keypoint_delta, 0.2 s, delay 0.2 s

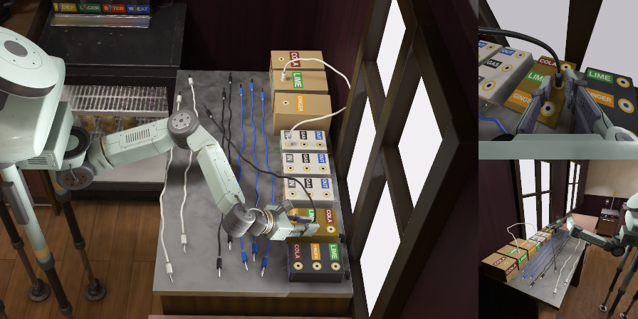R 232 1350 975, 82 48 30, 34 0 -94, 24. Base. Camera 1433, 2 74 67, 100 -3 0

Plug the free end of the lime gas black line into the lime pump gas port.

R442491480497501503500502494 B500500500
